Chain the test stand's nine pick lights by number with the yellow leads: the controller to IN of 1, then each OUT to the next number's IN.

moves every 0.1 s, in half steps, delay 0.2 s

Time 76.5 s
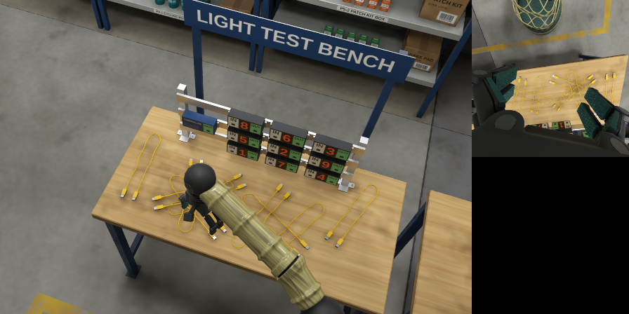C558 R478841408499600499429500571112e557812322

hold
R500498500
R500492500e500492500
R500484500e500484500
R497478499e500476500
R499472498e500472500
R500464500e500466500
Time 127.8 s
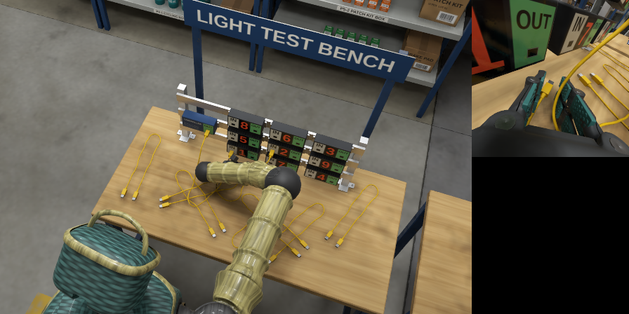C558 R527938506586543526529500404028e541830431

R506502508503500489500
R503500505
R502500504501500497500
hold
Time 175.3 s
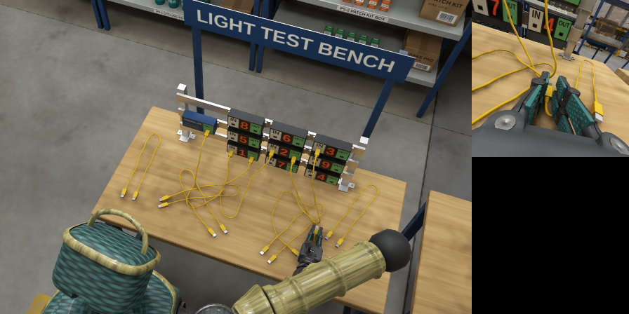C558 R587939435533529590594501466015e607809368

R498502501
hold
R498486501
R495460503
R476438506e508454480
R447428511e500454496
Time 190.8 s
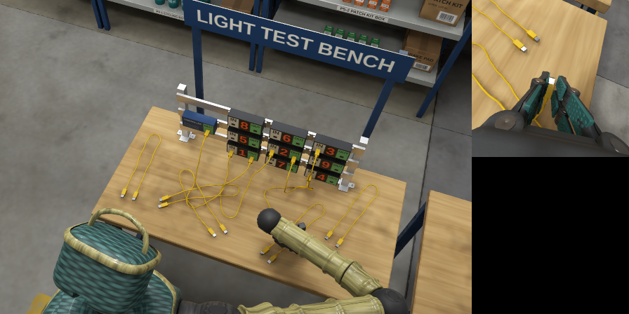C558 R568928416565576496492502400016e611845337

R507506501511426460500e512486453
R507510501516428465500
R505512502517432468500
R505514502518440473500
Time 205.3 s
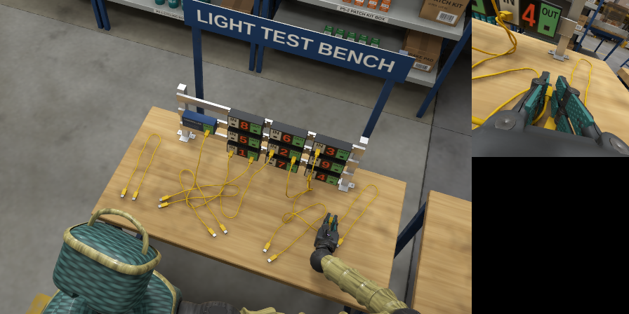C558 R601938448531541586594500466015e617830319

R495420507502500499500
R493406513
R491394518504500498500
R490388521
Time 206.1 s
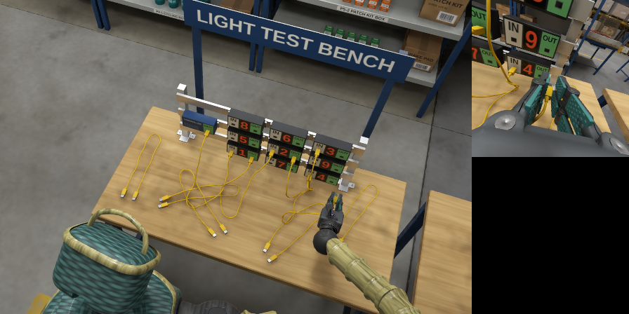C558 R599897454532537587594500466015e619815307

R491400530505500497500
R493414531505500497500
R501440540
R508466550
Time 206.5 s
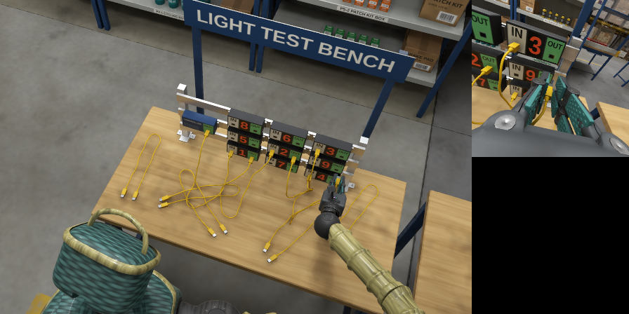C558 R597875461532533589594500466015e619812305

R512486545502500499500
R511496535e499516523
R507498521e498514517
R504498512e499508507
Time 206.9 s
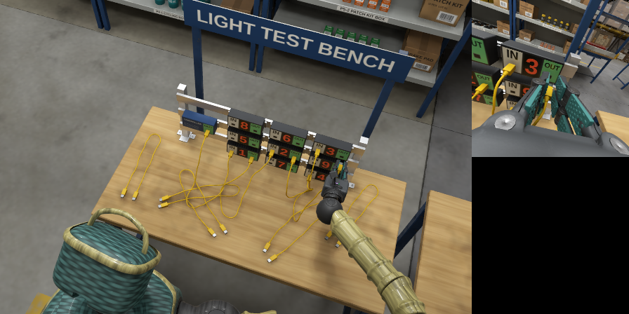C558 R600871471532532589594500466015e619814311

R499498507
hold
R498498501
hold
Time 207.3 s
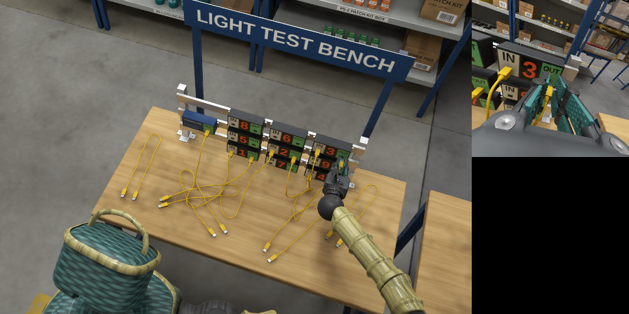C558 R600871473532532589594500466015e619815313

hold
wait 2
R496498502503500501500
R497500504507498501500
R498502505509496500500
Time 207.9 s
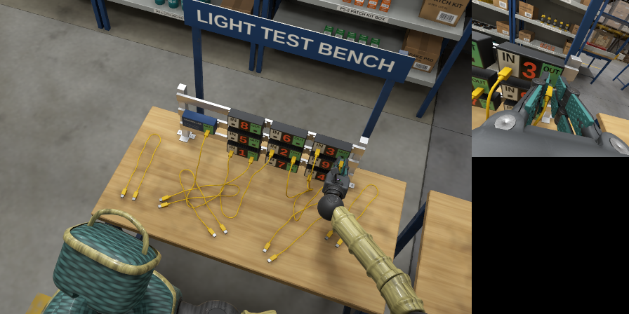C558 R600871473532532589594500466015e619815313

R499500507506496499500
R500500509504498500500
R501500511
R501498511
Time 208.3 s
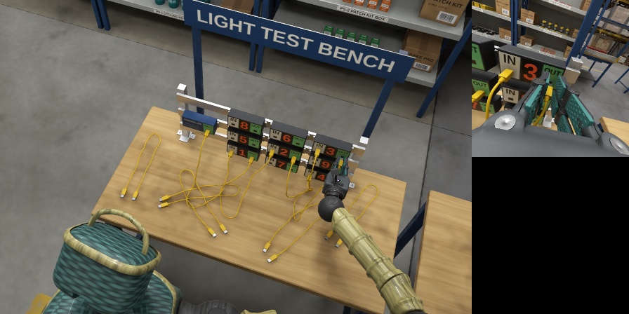C558 R600871474530527591595502468015e619816314

R503498510
R505498513
R506498515
R498500501500500500500
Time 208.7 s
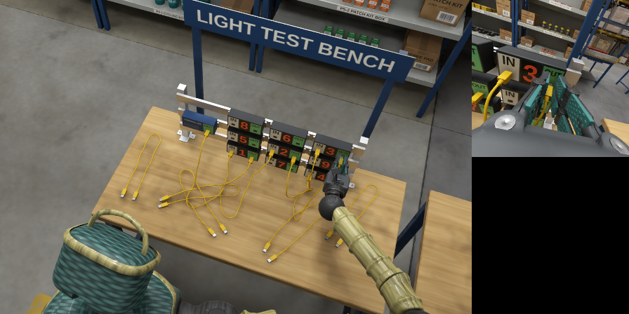C558 R601872475530527591595503468015e619817315

R496500497502500499500
hold
hold
hold
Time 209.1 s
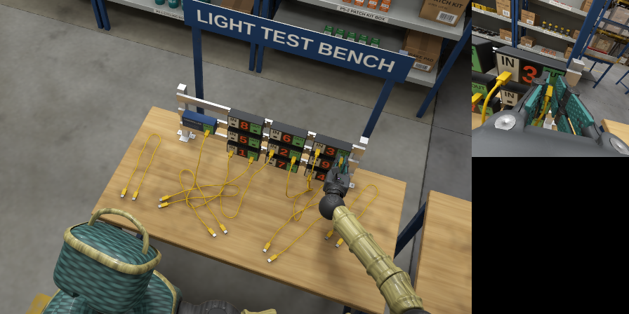C558 R601872476530526592595502468015e619817315

hold
R496498500
R497498504
R499498507
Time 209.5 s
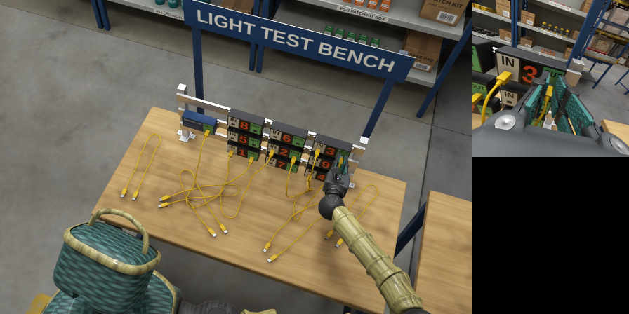C558 R601872476530527592595502468015e619817315

R502498512
R504498516
R506500520
R507500523
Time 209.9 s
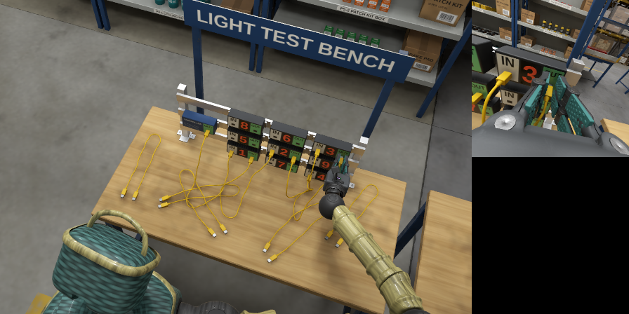C558 R601871476530528591595502468015e619817315

R508500525
R510500528
R511502530
R510502528
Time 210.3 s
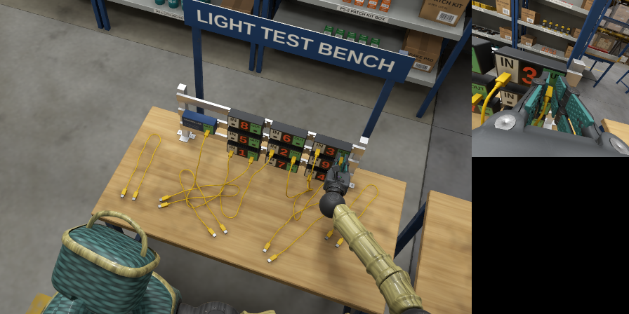C558 R601871478530529591595502468015e619817316

R505502518
R503502514
R502500508
R500500504
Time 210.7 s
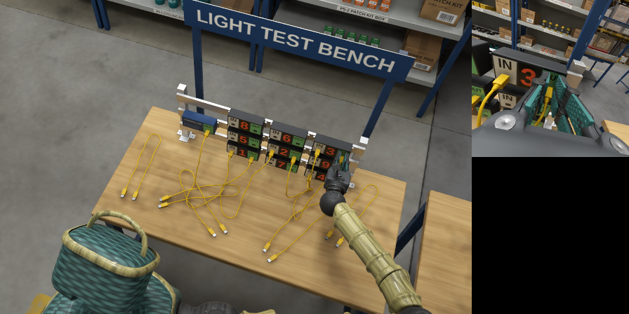C558 R602871478530528591595502468015e619817317

R497500499
R495500498
R495500498
R496500497
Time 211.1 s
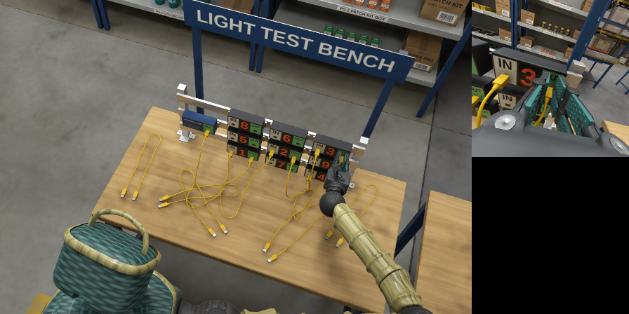C558 R602871478530527591595502468015e619817317

hold
hold
R497498499500500500500
hold
hold
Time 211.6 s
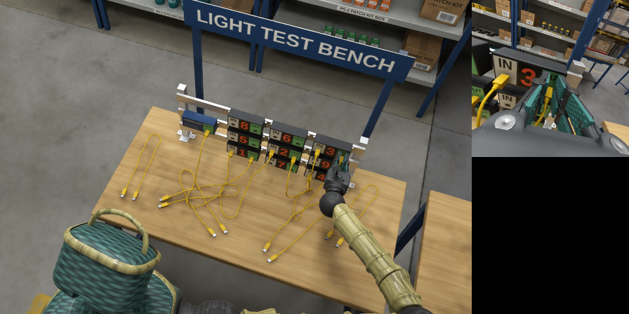C558 R602871478530527592595502468015e619817317

hold
R499498498500500500521
R498498496
R497500495
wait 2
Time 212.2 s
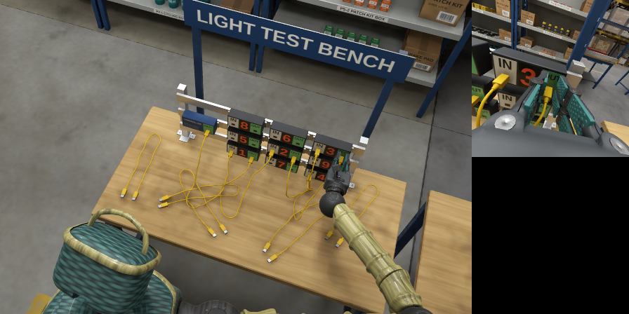C558 R602871478530527592595502468037e619817316

R497498499
R497498495
R491494478
R483490459
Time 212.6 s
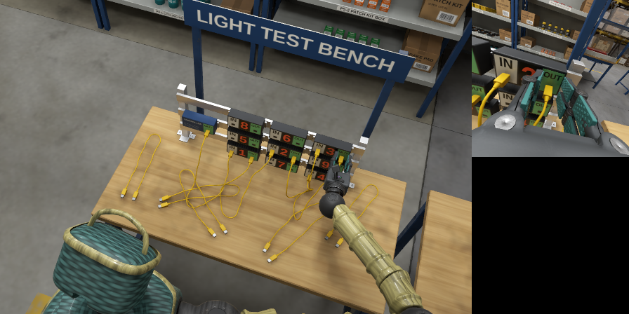C558 R601871477530527592595502468036e619817316

R475484439496496500500
R468482429488492502500
R472492447477488503500
R480504474471484504500
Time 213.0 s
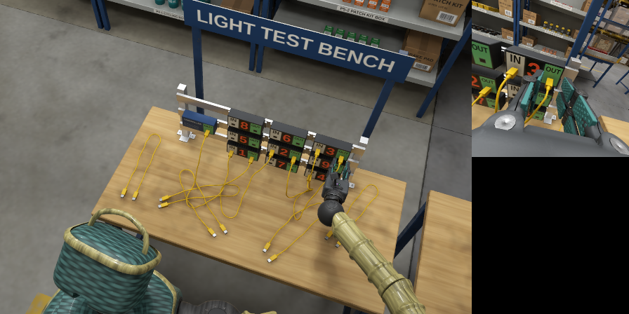C558 R597869465528531591596501471036e619811305

R485510488468482503500
R485508488468480503500
R483506484466480504500
R482508482466480504500
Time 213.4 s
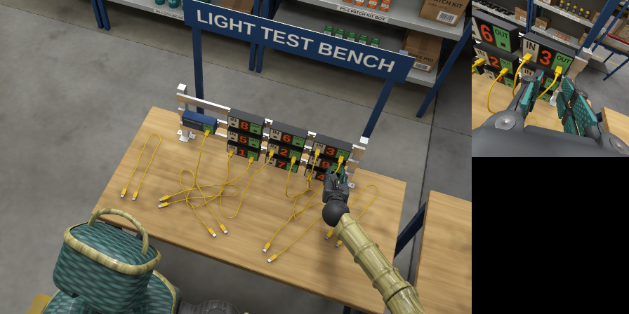C558 R593870461515551584599498483036e618808300

R480508483466478504500
R481510485465478502500
R479510481464476500500
R470520473461464498500
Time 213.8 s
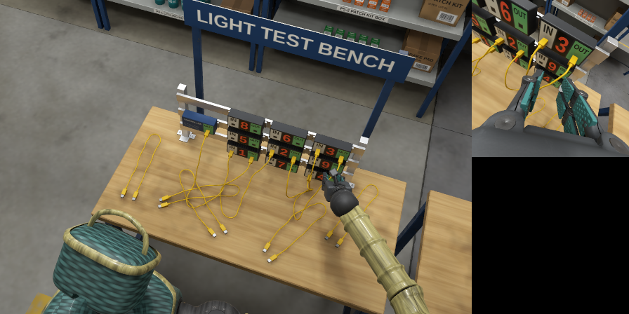C558 R589872457501571570600499499036e619808301

R461526464454452494500
R455534456457440491500
R447544449462430488500
R442554444476422488500
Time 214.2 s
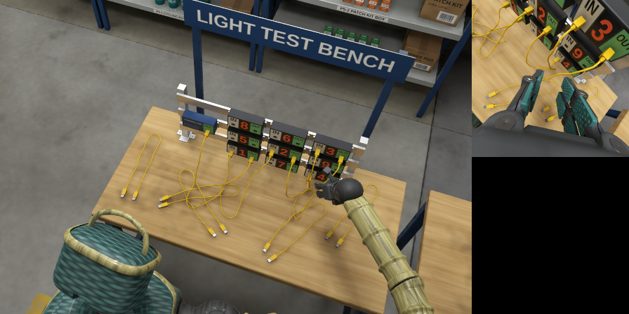C558 R582877449485589543594499534036e619810308

R438562442487416493500
R439570439495414498500
R439576439498414501500
R440584441501414506500e498524517
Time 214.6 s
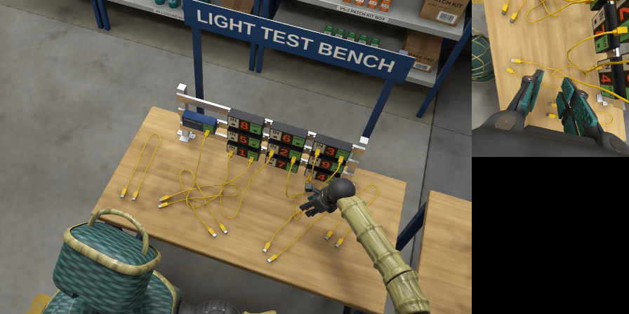C558 R569890436471594519557501582036e619812312

R439588444500416513500e498532526
R442588444499420521500e496538536
R448584448497426529500
R454578454495436530500
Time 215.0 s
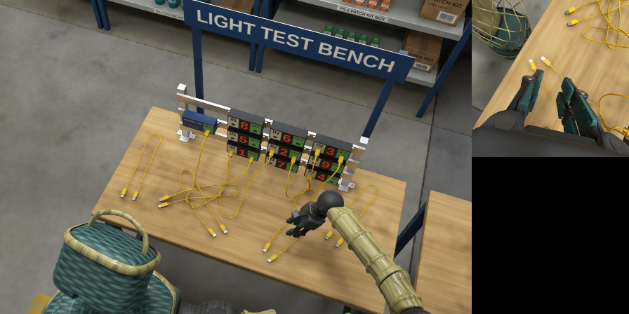C558 R556909423456590497497502600036e619818317

R462570461493446526500
R468556469492456520500
R476542476492466515500
R484526486494478510500
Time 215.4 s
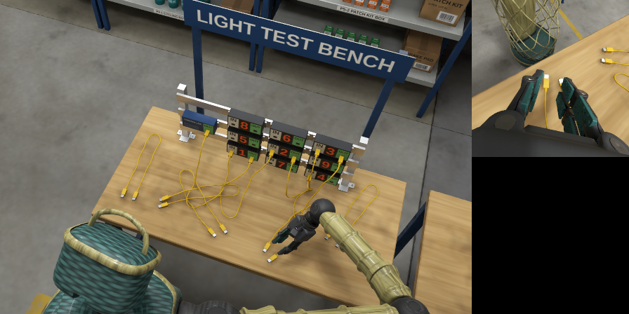C558 R547925414445579472456501590036e617828328

R490518489497486506500
R493510495
R496504497499496503500
hold
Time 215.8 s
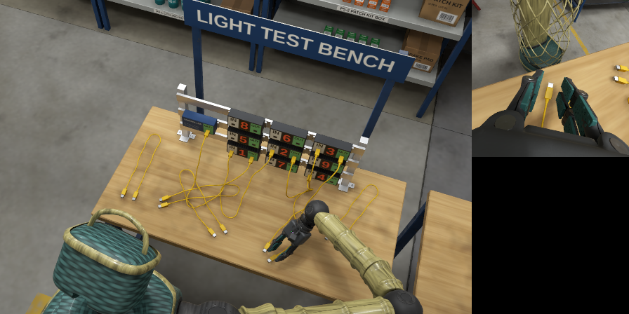C558 R545929412444575463445500584036e615832332

R497500499
hold
hold
R494518501499502498489e496516502
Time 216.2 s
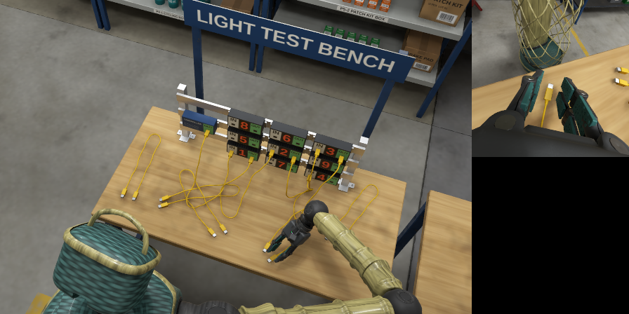C558 R545929412444574462444500583036e615832333

R488534502
R489534501
R495522503
R498512501
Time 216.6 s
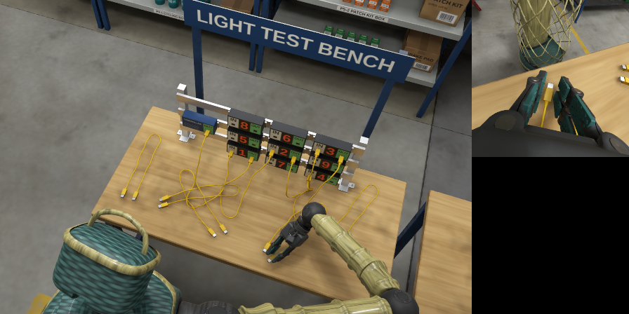C558 R543935412444574462445501583025e614836334

R499504498502500499500
hold
R500500500
hold
